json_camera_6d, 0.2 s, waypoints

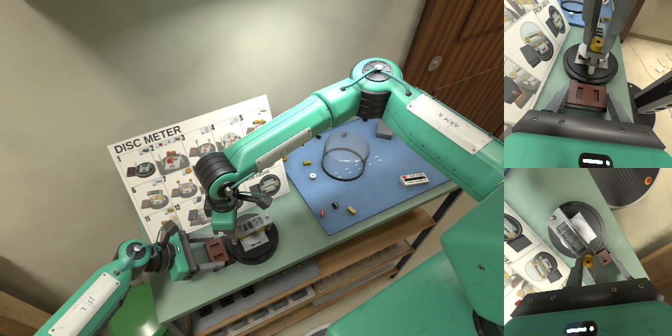R -51 148 744, 7 64 76, -4 77 -64, 20. L -99 216 788, 79 7 61, 40 69 -61, 72. Base. Camera 763, -7 -64 -76
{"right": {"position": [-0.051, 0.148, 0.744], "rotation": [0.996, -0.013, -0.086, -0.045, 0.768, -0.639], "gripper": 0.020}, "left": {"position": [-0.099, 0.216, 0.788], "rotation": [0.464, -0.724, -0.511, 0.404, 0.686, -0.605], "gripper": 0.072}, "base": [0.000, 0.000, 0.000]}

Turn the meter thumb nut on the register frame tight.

{"right": {"position": [-0.051, 0.148, 0.744], "rotation": [0.997, -0.012, -0.082, -0.044, 0.764, -0.643], "gripper": 0.000}, "left": {"position": [-0.099, 0.215, 0.789], "rotation": [0.461, -0.727, -0.508, 0.410, 0.683, -0.605], "gripper": 0.062}, "base": [0.000, 0.000, 0.000]}
